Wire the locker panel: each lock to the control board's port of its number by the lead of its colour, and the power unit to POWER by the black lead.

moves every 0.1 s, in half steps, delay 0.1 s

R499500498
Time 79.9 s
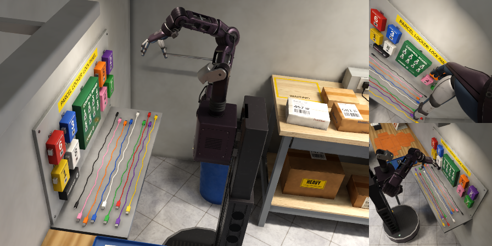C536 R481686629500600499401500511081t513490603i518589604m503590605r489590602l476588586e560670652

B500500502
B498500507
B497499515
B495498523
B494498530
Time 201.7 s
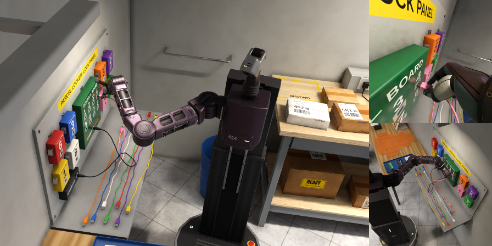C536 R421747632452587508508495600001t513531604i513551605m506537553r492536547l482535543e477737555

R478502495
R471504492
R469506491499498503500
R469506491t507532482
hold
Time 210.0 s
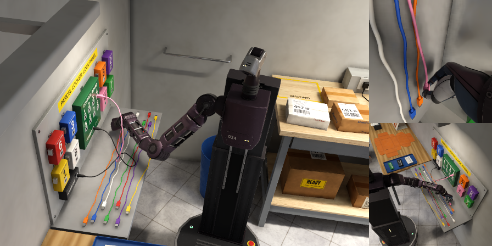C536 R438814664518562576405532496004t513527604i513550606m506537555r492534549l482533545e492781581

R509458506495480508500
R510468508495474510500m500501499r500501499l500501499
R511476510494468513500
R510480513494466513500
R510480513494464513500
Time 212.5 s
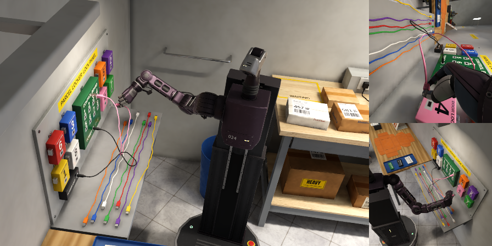C536 R435779665427568507490500401004t513527604i513549606m506538553r491536547l482535543e524764658

R472498501e479474508
R483498499501500502500e485482507
R492498498e492486505
Re498492504
hold
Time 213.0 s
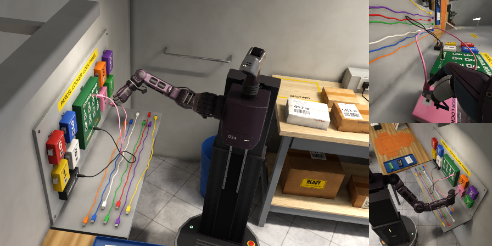C536 R430779666427568507490500401004t513527604i513549606m506538553r491536547l482535543e521759659

hold
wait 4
R501498494
hold
hold
hold
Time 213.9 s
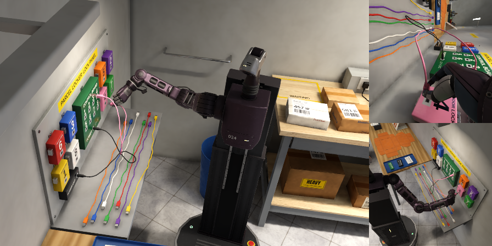C536 R430779665427568507490500401004t513527604i513549606m506538553r491536547l482535543e521760659

R499498498493498500500
R496498500486496500500e482484502
R491500501477494498500
R488498503475494497500e462472500
R487498501478496499500e465474501
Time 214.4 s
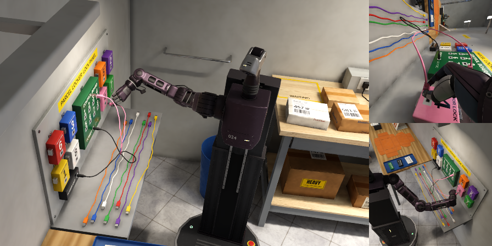C536 R428779666428569495493486401004t513527604i513549606m506538553r491536547l482535543e516756659

R487498501487498498500e471476499
R487498498e475484494
R489498497498500501500e478488495
R489498497e482492494
R487500498
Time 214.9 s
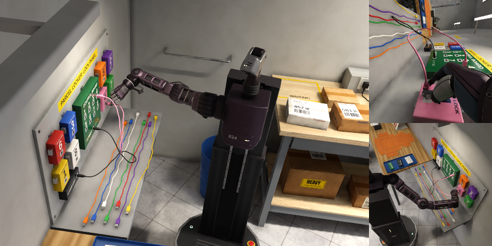C536 R426779666428568490494479402004t514527604i514549606m506538553r491536547l482535543e512752659

hold
hold
hold
hold
R495500496
R500500496t498518493
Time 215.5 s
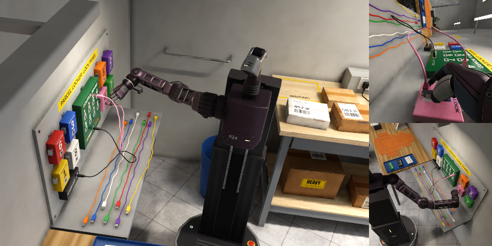C536 R426779667428569490494479402004t515527605i514549606m506538553r491536547l482535543e511752659

R507500496
R513498494
R518498496
R521498496
R517498497
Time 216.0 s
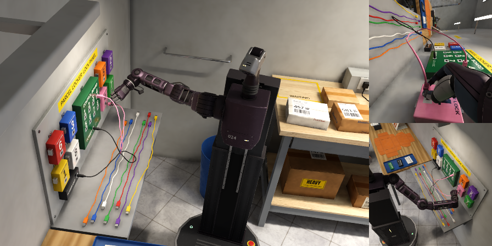C536 R428779666428568490494480402004t513528604i513550606m506538553r491536547l482535543e516754660

hold
hold
hold
hold
hold
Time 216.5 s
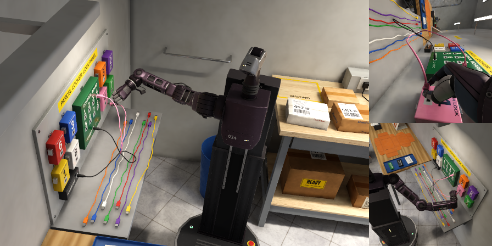C536 R429779666428568490494479402004t513528604i513550606m506538553r491536547l482535543e516754660

hold
R498496497501504497500
R491496496500508496500
R486496497500508496500
R486498497500508496500
R486498497
R487498498
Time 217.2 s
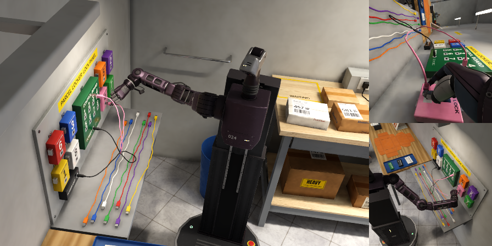C536 R426779666430571494488479403004t513528604i513550606m506538553r491536547l482535543e515753660

R489498497
R487500498
hold
hold
hold
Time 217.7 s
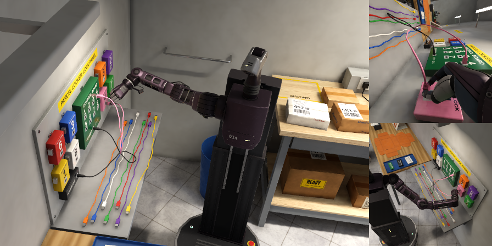C536 R426779667430571494488479403004t514527604i514549606m506538553r491536547l482535543e513753659

R495500496
R500500496
R507500496
R514498496
R518498496
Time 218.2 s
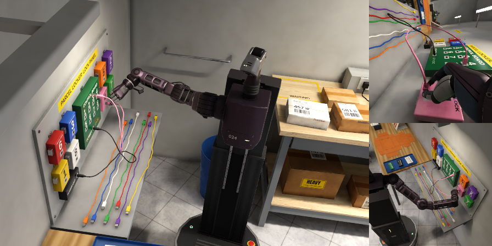C536 R426779667430571494488480403004t512527604i514549606m506538553r491536547l482535543e515754660

R521496496
R517496497
hold
hold
hold
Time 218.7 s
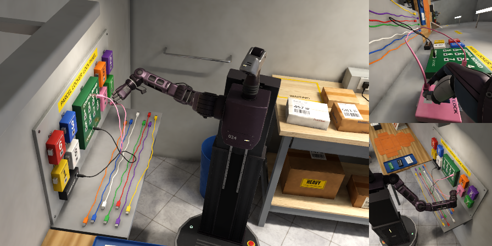C536 R429778667430571494487479403004t512527604i513549606m506538553r491536547l482535543e518755661

R502498496
hold
hold
hold
hold
Rt503518494
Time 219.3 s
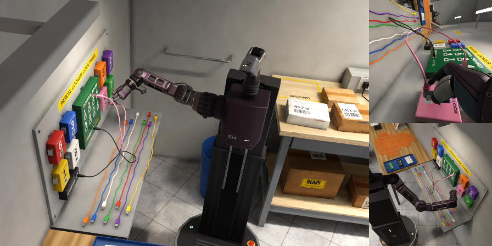C536 R429779666430571494487479403004t512527604i513549606m506538553r491536547l482535543e518755661

hold
R497500495498504501500
R490500495496508500500
R485500495496508500500
R483500496497506499500
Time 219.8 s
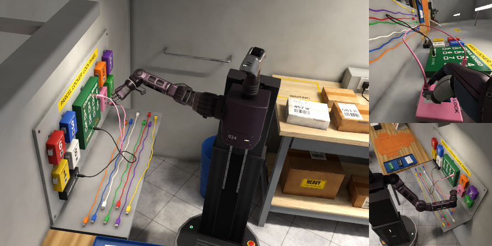C536 R427779666429571495484477404004t513527604i513549606m506538553r491536547l482535543e518756660

R485500495497504499500
R486500497
R490498499
R492498498
R492500498
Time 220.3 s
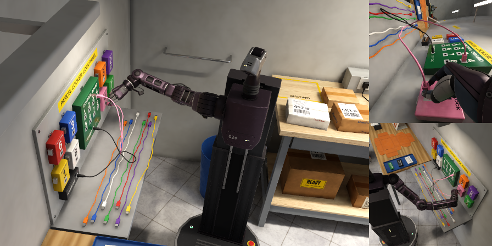C536 R425779666430571495482476405004t515527604i514549606m506538553r491536547l482535543e515755659

Rt499518494
hold
hold
R496498498
R501498497
R507500496
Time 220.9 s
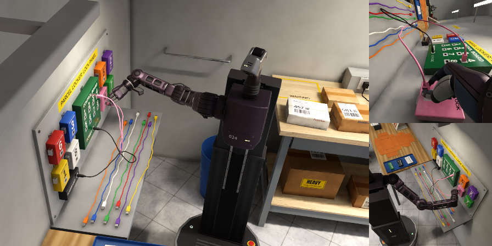C536 R425779666430571496482476405004t515527604i514549606m506538553r491536547l482535543e515755659

R515500493
R519498493
R521496496
R515496498
R508498497
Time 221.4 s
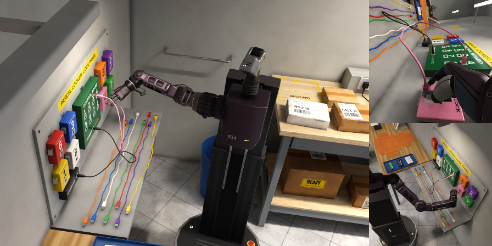C536 R428779666430571496482476405004t513527604i513549606m506538553r491536547l482535543e519757660

hold
hold
R498498497504496500500
R496498498508492497500
R492498498510492496500
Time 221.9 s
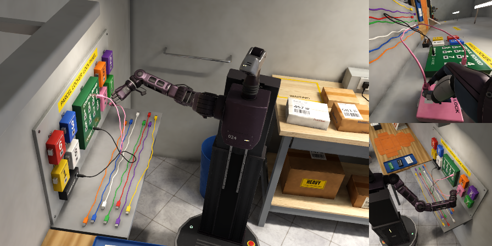C536 R428779666430571496484478404004t513527604i513549606m506538553r491536547l482535543e518756660

R487498498507494496500
R487498498
R487498498
R492498498
R493498497
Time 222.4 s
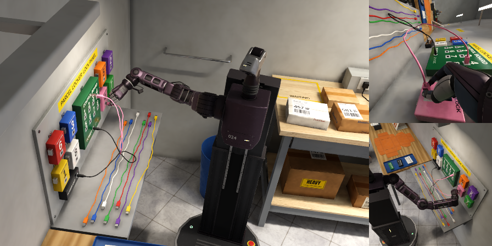C536 R425779666432573496486481403004t514527604i513549606m506538553r491536547l482535543e513753660

R494500499
Rt499518493i503482492
hold
hold
R500500496
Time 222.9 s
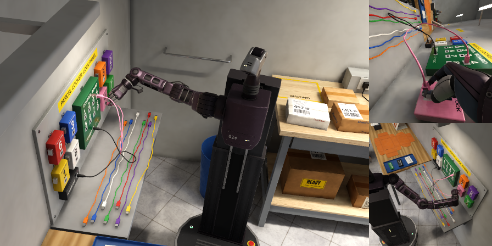C536 R425779667432573496486482403004t514527604i514549606m506538553r491536547l482535543e512752659

R504500495
R511500495
R517498494
R519498493
R518498496
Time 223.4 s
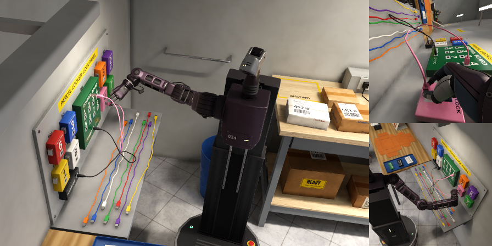C536 R427779666432573496486482403004t512527604i514549606m506538553r491536547l482535543e516754660

R512498497
hold
hold
R502498496t503517494
hold
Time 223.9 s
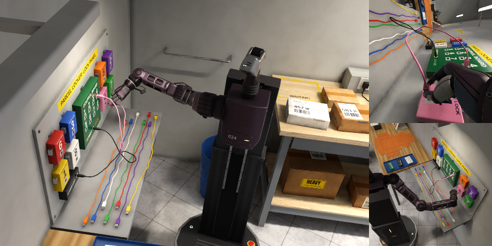C536 R429779666432573496486482403004t511527604i515549606m506538553r491536547l482535543e518754660

hold
hold
R501498497496504500500
R499498498491508501500
R497498499488512500500t504518494
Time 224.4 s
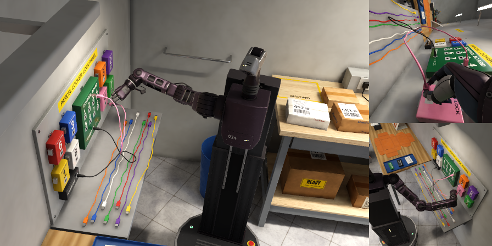C536 R428779666431573495484478404004t512527604i515549606m506538553r491536547l482535543e518755660

R493496500486514500500
R492496498488510500500
R492498498496506500500
R492498498
R490498499
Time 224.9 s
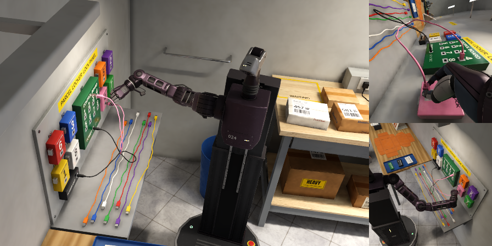C536 R426779667431572495476472407004t514527604i515549606m506538553r491536547l482535543e517756659

R492498498500500500500
R493500500
hold
hold
Rt499517493
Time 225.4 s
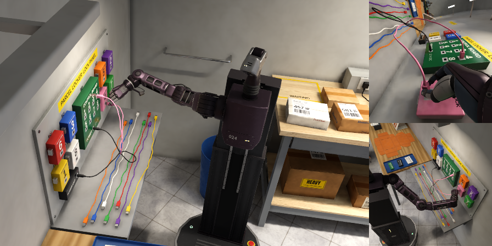C536 R425779667431573495477472407003t516528604i515550606m506538553r491536547l482535543e515756659

hold
hold
R497500499t498516494
R500500500t498515495i502482493
R503500498t497514495
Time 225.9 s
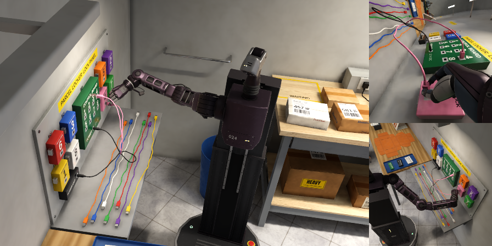C536 R425779667431573495477472407003t516528604i516550606m506538553r491536547l482535543e515756659

R505500497
R507498496i499484493
R510498496t501514495
R508498495t503514496
R507498496
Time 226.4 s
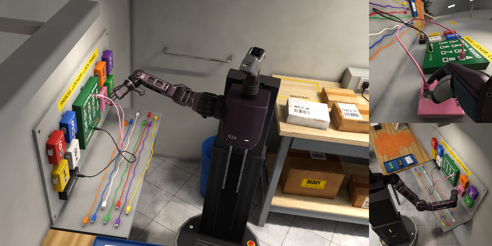C536 R426779667431572495476472407004t512528604i516550606m506538553r491536547l482535543e517756659

Ri500485494
hold
hold
hold
Ri502487495
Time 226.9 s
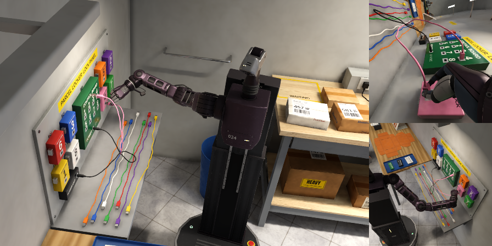C536 R427779667431572495476472407004t514527605i513549605m506538553r491536547l482535543e518757659

hold
hold
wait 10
Rt500514495
hold
hold
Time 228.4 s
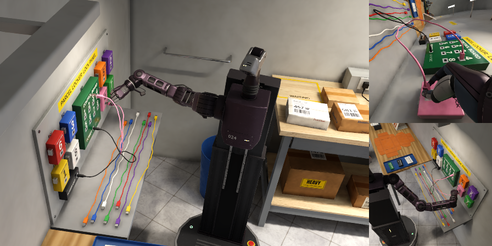C536 R427779667431572495476472407004t514527604i513550605m506538553r491536547l482535543e518757659

R502498496504498500500
R502498496509494499500
R502498496517488497500
R504498495526484496500
R502496496526484496500
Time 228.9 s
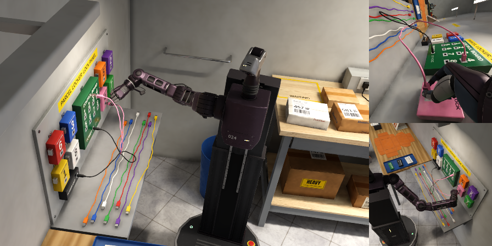C536 R427779667432574498482480404004t514527604i513550605m506538553r491536547l482535543e516754660

R498496497520488497500
R493498497511494498500
R490498499504498500500
R490498499
R492498498
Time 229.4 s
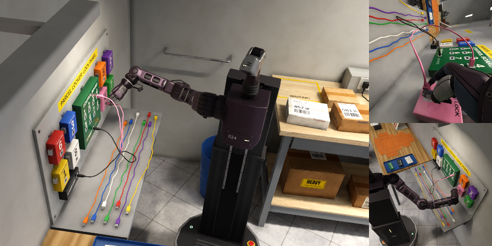C536 R425779667434575502488492401004t514527604i513550605m506538553r491536547l482535543e513751660

R494498499t499514495i503486495
hold
R496500498
hold
hold
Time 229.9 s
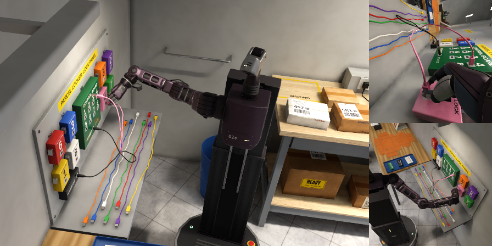C536 R425779667434575502488492401004t515528604i515550606m506538553r491536547l482535543e512750660

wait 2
Rt498517494i501482493
R496500498t500528487i503472485l500500501
R492500498t502534481i507466478
R488500500t503534481i508465478
R487500501t503534481
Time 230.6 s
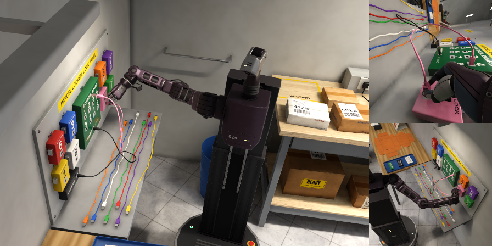C536 R424779667434575502489492401002t514529604i513550605m506538553r491536547l481535543e511750660

R480500503l500500499
R475502506
R471504506
R471504506
R477502505
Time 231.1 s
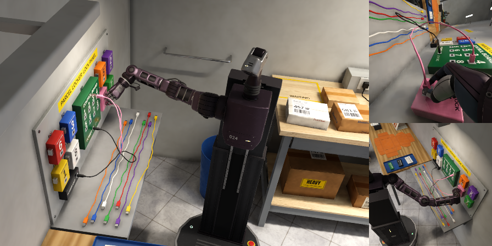C536 R421779668434575501489492401001t516531603i513552606m506538553r491536547l481535543e505747658

R479502504t501530483i508462477
hold
hold
hold
R490500499t499516493i503478491
R499498498t499500500i500499500
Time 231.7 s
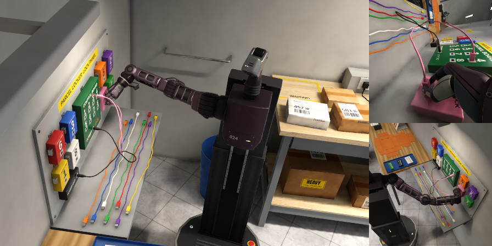C536 R421779668434575501490492401001t518533602i514553606m506538553r491536547l481535542e505747658

R515490498t500498500i500502500
R533480496t500496500i500504500e550508523
R556472491t499494500i500503499m500499502r500500501l500500501e567508529
R574472490t496493501i499502499m500499505r501497503l501498503
R582478489i499499499m500498506r500499505l501499503
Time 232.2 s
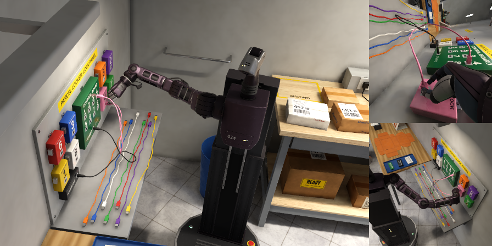C536 R428775668434575502488493401008t518527603i514558606m506537554r491535548l481535543e519749663

R589488487499500498500t496497502m500499506r500499503l501499505
R595494483498500497500t498498501m500500502r500500502l500500503
R603498480497500495500m500500502r500500502l500500502
R600500471496500493500l500500501
R587502458493502493500m499500502r500500502l500500501
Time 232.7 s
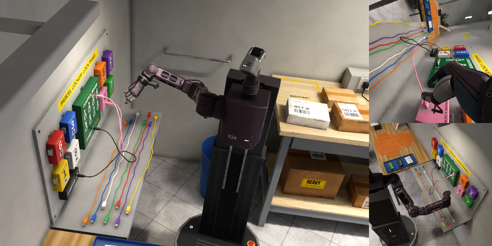C536 R452772664436576502487492401012t513522605i513557605m506536560r492534553l482534548e544754665

R558504438490506492500t499500500r500500502e563510491
R534506418489510490500m500501501e540514489
R511508401487512487500r500500501l501500501e512534481
R495508390485514488500r500500501e491546478
R487508385484516489500e476554473
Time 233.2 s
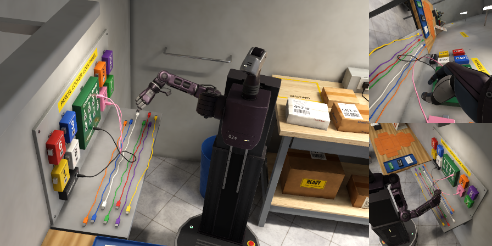C536 R463774645443582500478485404012t513522604i513557605m505537562r492534555l482534549e553761661

R488508383483516487500l500499501e471548476
R489506384484516486500e466536479
R488506383485516488500
R488508383484516489500
R489508384484516489500
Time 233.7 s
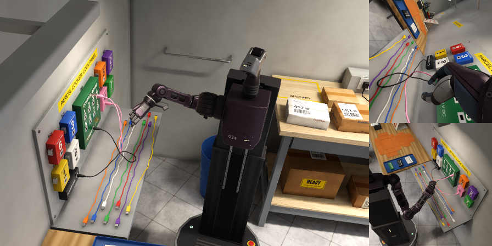C536 R460777615452588496462476411012t513522604i513557605m506537562r492534556l482533550e543771655

R487508385484516486500
R489508384484516486500
R488508383484516489500e429538450
R489508384484516489500e425522459
R487508385485516488500e419504468
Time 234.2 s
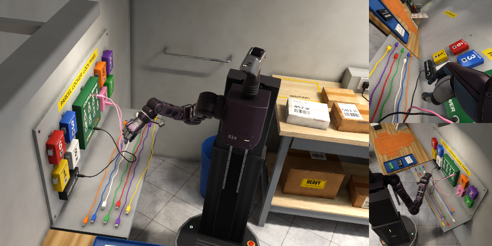C536 R457779585461592490447469421012t512522604i513557605m506537562r492534556l482533550e526779645

R489508384484516486500e415500459
R487508385485516488500e414498452
R489508384484518489500e412494446
R489510387485518488500e422500431
R489508387484516486500e428500422
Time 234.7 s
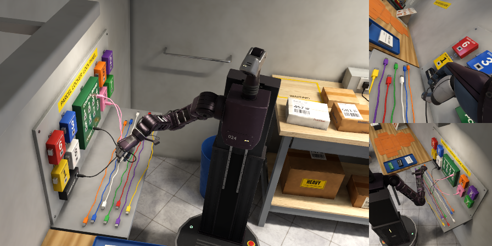C536 R453782556470594483433466434012t512522604i513557605m506537562r492534556l482533550e504779632

R489508387483516487500e441504412
R486510391483516487500
R483514405484518486500
R477520422483520484500
R469526446479522482500
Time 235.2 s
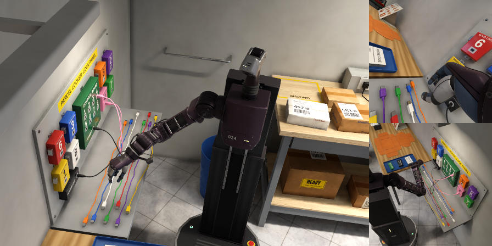C536 R449785529478594474420467450012t512522604i513557605m506537562r492534556l482533550e494782608

R464532468478524480500
R460536485480526479500
R456538494480528479500
R454538498479528478500
R454538498477528479500
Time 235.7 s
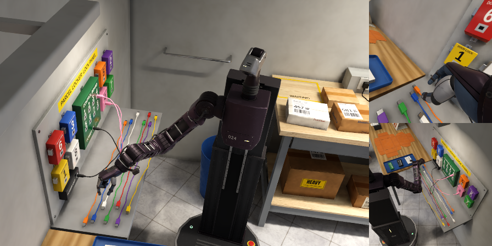C536 R439793522487591462406477476012t512522604i513557605m506537562r492534556l482533550e498787597

R456536497478528480500
R456536497480528479500
R457538496481526481500
R463542497482522483500
R473544498487518487500
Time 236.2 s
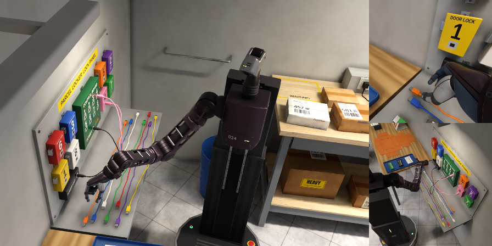C536 R427803520493585447400493502012t512522604i513557605m506537562r492534556l482533550e500788588

R481542500492514491500
R490534499495508496500
R498528501
R501516502
R503508501500500500500
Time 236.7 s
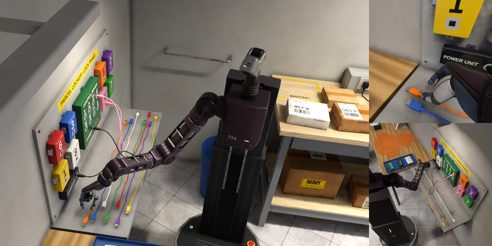C536 R423813520494582443401500510012t512522604i513557605m506537562r492534556l482533550e501789586

R502500499
hold
hold
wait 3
R502498503
hold
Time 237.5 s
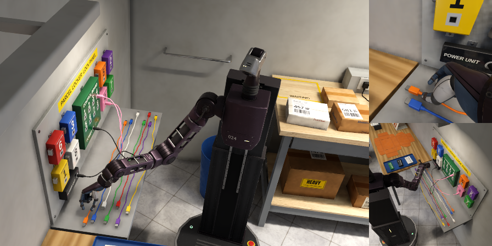C536 R423813520494582443401500510012t512522604i513557605m506537562r492534556l482533550e501789586

hold
hold
R500504493
R499512484
R497520473501502502500
R497522469502502503500
